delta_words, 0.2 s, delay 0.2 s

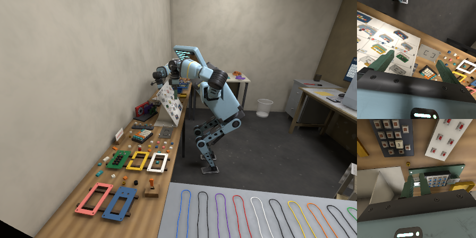R -161 546 1597, 24 97 1, -2 -1 100, 17. L -25 385 1121, 0 100 0, 4 0 -100, 110. Base. Camera 645, 0 46 89, 100 1 0

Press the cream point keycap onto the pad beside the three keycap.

R left 50 down 35 near 30 cw 11 tipright 2 close 17 L right 0 tipaway 0 B500500500
